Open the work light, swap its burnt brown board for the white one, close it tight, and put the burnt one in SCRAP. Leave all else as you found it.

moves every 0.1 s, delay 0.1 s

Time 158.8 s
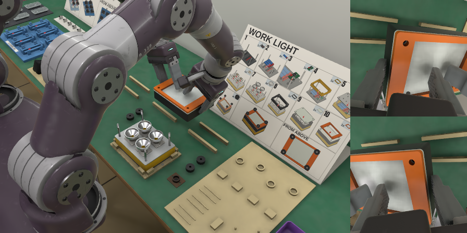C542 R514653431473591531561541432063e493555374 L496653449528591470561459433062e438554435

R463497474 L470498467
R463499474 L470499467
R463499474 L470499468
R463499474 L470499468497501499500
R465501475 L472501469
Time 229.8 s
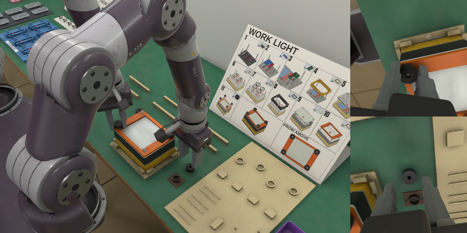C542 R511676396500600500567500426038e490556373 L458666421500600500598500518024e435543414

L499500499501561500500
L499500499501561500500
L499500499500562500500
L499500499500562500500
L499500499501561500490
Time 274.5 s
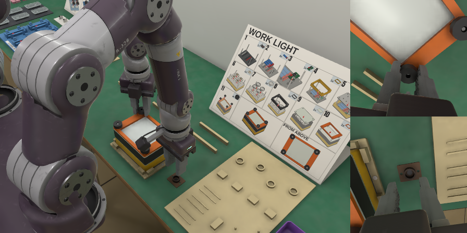C542 R501674388500600500567500425031e485551370 L474666435500600501406500534024e441548421

L499499499500551501510
L499499500500510500500
L499499500500466500500
L499499500499443500500
L499500499499439500500
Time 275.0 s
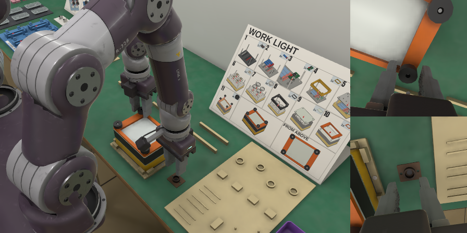C542 R501674388500600500567500425031e485551370 L474666435500600501413500550034e441548421

L499500500500438499500
L499499500500438500500
L499499499500438500500
L500499499500439500500
L500499500500439499500
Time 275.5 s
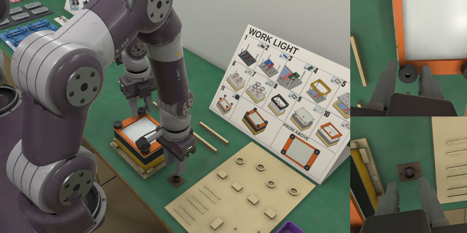C542 R501674388500600500567500425031e485551370 L474666435500600501425500434034e441549421

L499499500500439499500
L499499499500439500500
L499499499499438500500
L499499499499438499500
L499500500500439499500
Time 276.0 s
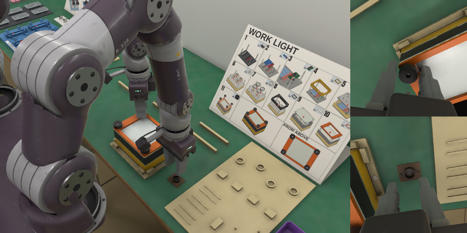C542 R501674388500600500567500425031e485551370 L474666435500600500527500404034e441549421

L499500500500439500500
L499499499499439499500
L499499499500439499500
L499499500500438499500
L500499500500438499500
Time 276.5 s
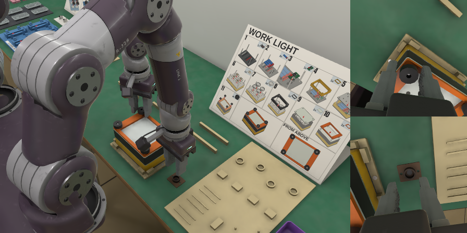C542 R501674388500600500567500425031e485551370 L474666435500600501596500471034e441549421

L500499500499439499500
L499499499499439500500
L499499499500439500500
L499499499500439499500
L499499500500439499500
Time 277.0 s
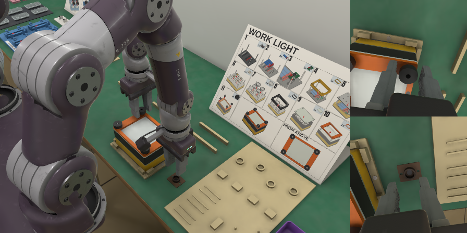C542 R501674388500600500567500425031e485551370 L474666435500600500559500581034e441549421

L499499500500438499500
L500499500500442500500
L499499499500464500500
L499500499500486500500
hold
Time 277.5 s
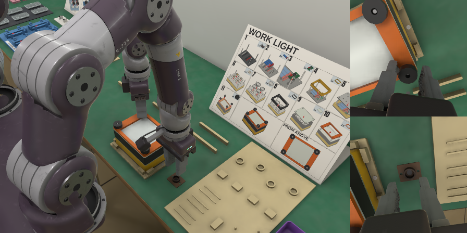C542 R501674388500600500567500425031e485551370 L474666435500600500486500599034e441549421

hold
L499499500500526500482
L499499500500551500500
L499499500500561500500
L500499499501561500500
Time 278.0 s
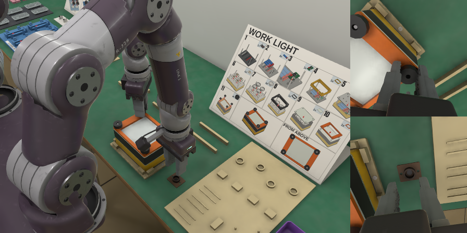C542 R501674388500600500567500425031e485551370 L474666435500600500531500595024e441549421

L500499499501562500500
L499499499500562500500
Re500500499 L499499499500561501490e503498502
L499499499500561501500
L499499500500561501500
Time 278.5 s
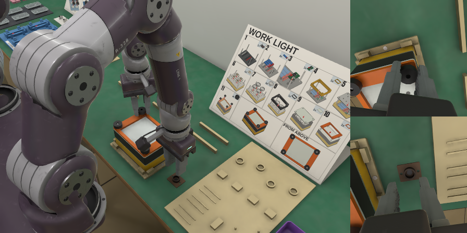C542 R501674388500600500567500425031e485551370 L474666435500600500599500514024e441549421

R499500499 L499499500501562501500
L499499500501562501500
L499499500501562501500
L499499500501561501500
L499499500501561501500
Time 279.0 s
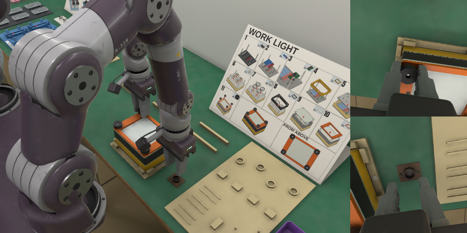C542 R501674388500600500567500425031e485551370 L474666435500600500555500416023e441548421

L499499500501562500500
L499499500501562500500
L499499500501561500500
L499499500502561500500
L499499500502562500500
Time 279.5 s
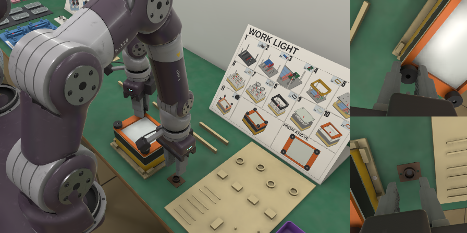C542 R501674388500600500567500425031e485551370 L474666435500600499449499414023e441549421

L499499500501562500500
L499499500501561500500
L499499500501561500500
L499499500501561500500
L499499500501561500500
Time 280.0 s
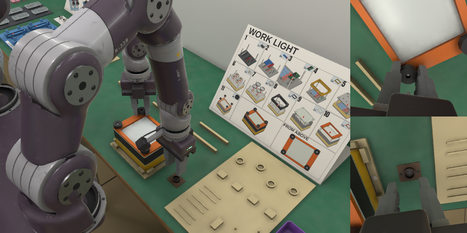C542 R501674388500600500567500425031e485551370 L474666435500600500400500509023e441549421

L499499500501562500500
L499499500501554500511
L499499500501512500500
L499499500500466500500
L499499500500443500500
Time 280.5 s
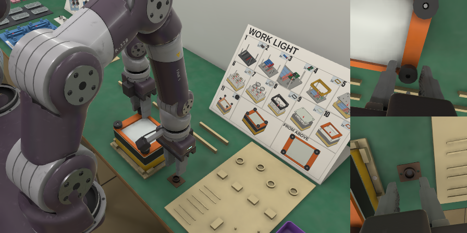C542 R501674388500600500567500425031e485551370 L474666435500600500426500567034e441548421

L499499500500438500500
L499499499500438500500
L499500499500438499500
L499500500500439499500
L499499500500439500500
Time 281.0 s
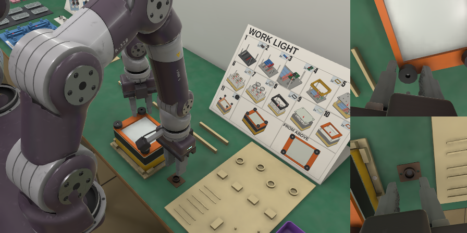C542 R501674388500600500567500425031e485551370 L474666435500600501407501463034e441549421

L500499500499439500500
L500499499499439499500
L499499499500439499500
L499499499500438500500
L499499500499438500500
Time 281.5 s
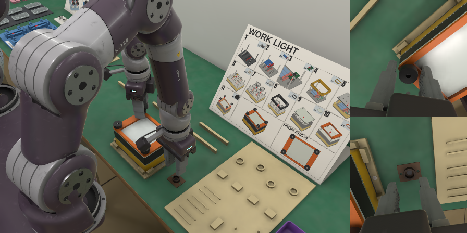C542 R501674388500600500567500425031e485551370 L474666435500600501493501400034e441549421

L499499500499439499500
L499499500500439499500
L499499499500438500500
L499499499499439500500
L500500499500439499500
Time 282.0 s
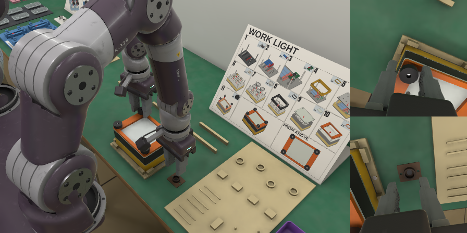C542 R501674388500600500567500425031e485551370 L474666435500600500592500461034e441549421

L500500500500439499500
L499499500500439499500
L499499499499438499500
L499499499499438499500
L499499500500439500500
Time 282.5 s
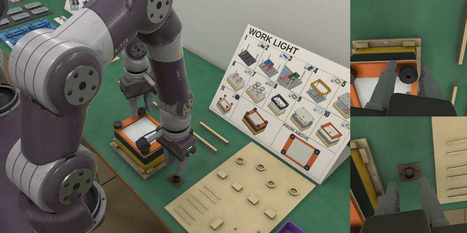C542 R501674388500600500567500425031e485551370 L474666435500600500582500557034e441549421

L499499500500439500500
L500499499500439499500
L500499499500447499482
L499499500500488500500
L499499500500533500500
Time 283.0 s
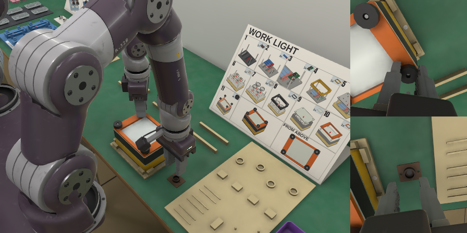C542 R501674388500600500567500425031e485551370 L474666435500600500497500600023e441549421

L499500500501557500500
L499500500501562501491
L499500500501562501500
L499499500501562501500
L499499500501562501500
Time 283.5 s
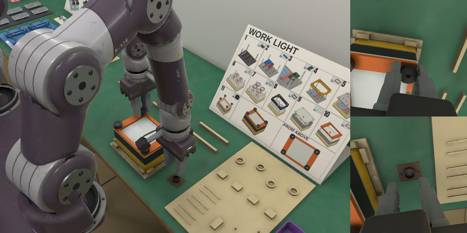C542 R501674388500600500567500425031e485551370 L474666435500600500583500555023e441549421

L499500500501561501500
L499500500501561501500
L499500500501562501500
L499500500501562501500
L499500500501561501500
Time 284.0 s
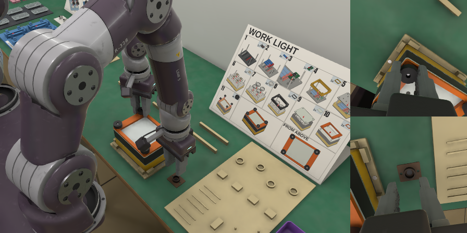C542 R501674388500600500567500425031e485551370 L474666435500600500586500448023e441549421

L499500500501561501500
L499499500501561501500
L499499500501562501500
L499500500502562500500
L499500500502561500500
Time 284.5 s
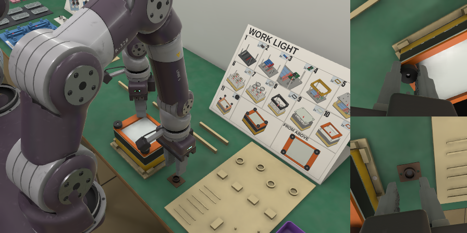C542 R501674388500600500567500425031e485551370 L474666435500600499491499400023e441549421

L499500500502561500500
L499499500501562500500
L499499500501562500500
L499499500501561500500
L499499500501561500500
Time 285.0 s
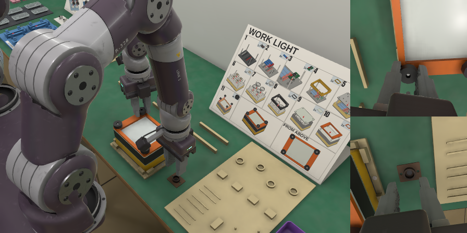C542 R501674388500600500567500425031e485551370 L474666435500600499406500465023e441549421

L499499500501561500500
L499500500501562500500
L499500500501562500500
L499500500501557499500
L499499500501536499500
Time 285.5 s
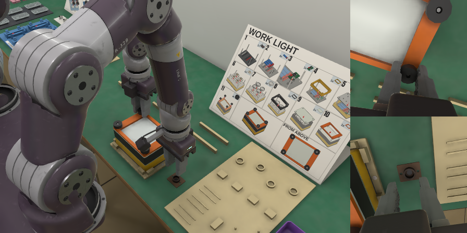C542 R501674388500600500567500425031e485551370 L474666435499600499428500569023e441549421

L499499500501514499500
hold
hold
L499499500501475500511
L499499500501450500500
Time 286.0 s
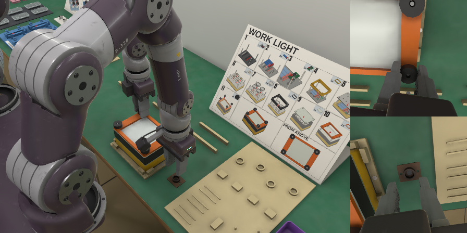C542 R501674388500600500567500425031e485551370 L474666435500600500434500575023e441549421

L499499500500439499500
L500500499500439499500
L499500499500438500500
L499499500500438500500
L499499500500439500500
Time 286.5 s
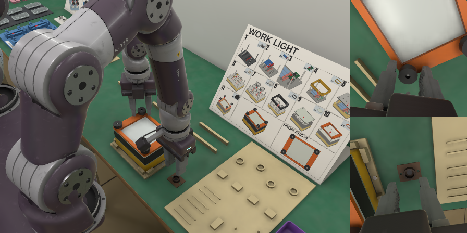C542 R501674388500600500567500425031e485551370 L474667435500600500404500473034e441549421

L499499500500439499500
L500499499500439499500
L500499499500438500500
L499499499499438500500
L499499500499439499500
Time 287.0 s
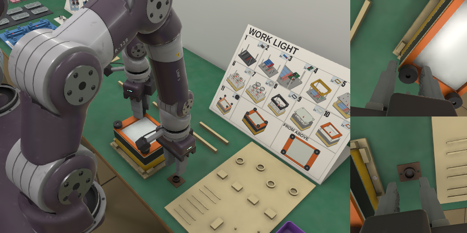C542 R501674388500600500567500425031e485551370 L474667435500600501471501404034e441549421

L499499500500439499500
L499500500500439500500
L499500499499439500500
L499499499499438499500
L499499500500438499500
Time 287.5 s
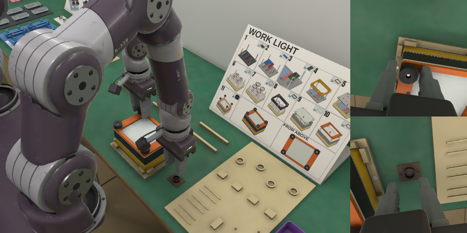C542 R501674388500600500567500425031e485551370 L474667435500600500574500432034e441549421

L499499500500439500500
L500499499500439500500
L500499499500439499500
L499499499500439499500
L499499500500438499500
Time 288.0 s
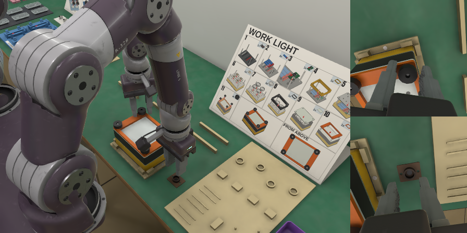C542 R501674388500600500567500425031e485551370 L474666435500600501593500537034e441549421

L499500500500439499500
L499500499500439499500
L499499499499438499500
L499499499499447500482
L499499500500489500500
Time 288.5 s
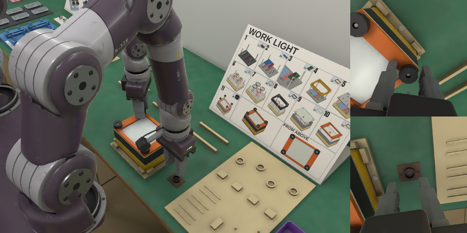C542 R501674388500600500567500425031e485551370 L474666435500600500507500600032e441549421

L499500500501534500500
L499500500501557500500
L499500500501561500491
L499500500501561500500
L499500500501561500500
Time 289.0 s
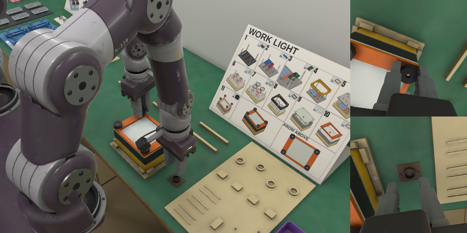C542 R501674388500600500567500425031e485551370 L474666435500600500569500572023e441549421

L499500500501562500500
L499500500501562500500
L499500500502562500500
L499500500502561500500
L499500500501561500500
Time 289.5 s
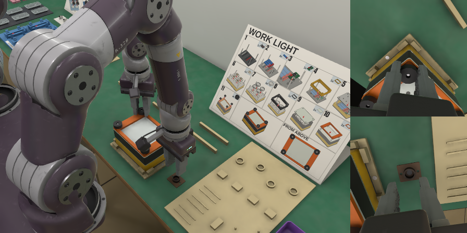C542 R501674388500600500567500425031e485551370 L474667435500600500591500459023e441549421

L499500500501561500500
L499500500501562501500
L499500500501562501500
L499500500501561501500
L499500500501561500500
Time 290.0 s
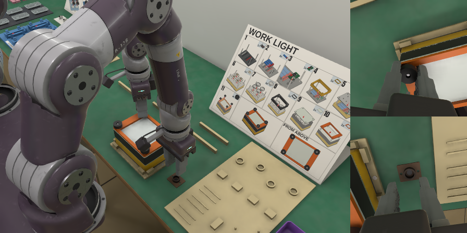C542 R501674388500600500567500425031e485551370 L474667435500600500513500401023e441549421

L499500500501562500500
L499500500502562500500
L499500500502561500500
L499500500502561500500
L499500500501562500500
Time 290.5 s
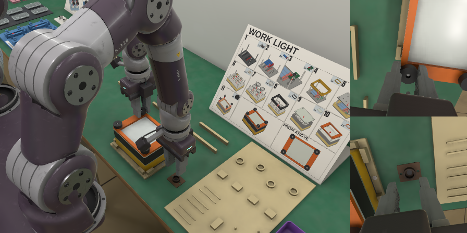C542 R501674388500600500567500425031e485551370 L474667435500600500417500445023e441549421

L499500500501562500500
L499500500501561500500
L499500500501561500500
L499500500501561500500
L499500500501553500511
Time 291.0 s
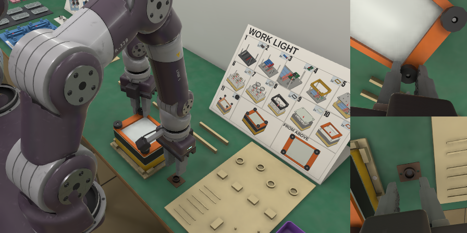C542 R501674388500600500567500425031e485551370 L474667435500600500414500552023e441549421

L499499500501512500500
L499499500501467499500
L500499500500443499500
L500499499500438499500
L499499499500438500500
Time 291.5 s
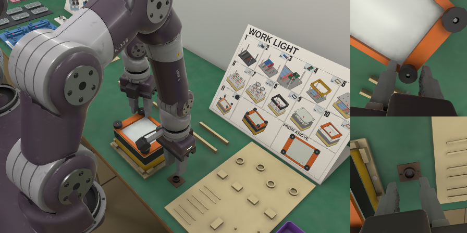C542 R501674388500600500567500425031e485551370 L474667435500600500404500529034e441549421

L499499500500438500500
L499500500500438500500
L499500500500439499500
L499499499500439499500
L499499499499439499500
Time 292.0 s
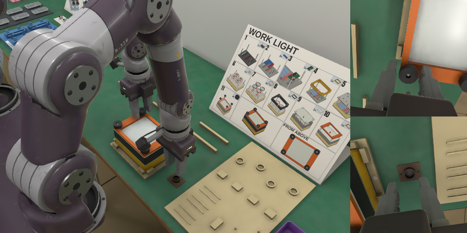C542 R501674388500600500567500425031e485551370 L474667435500600501432501427034e441549421

L499499499499438500500
L500499500499438500500
L500499500500439500500
L499500500500439499500
L499499499500439499500
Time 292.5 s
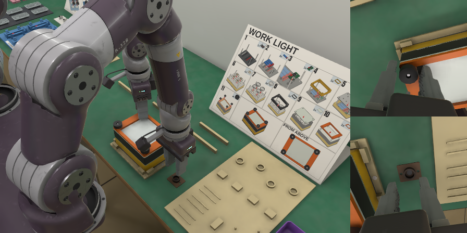C542 R501674388500600500567500425031e485551370 L474667435500600501547501412034e441549421

L499499499500439499500
L500499500499439499500
L500499500499438499500
L499499500500438500500
L499499499500439500500
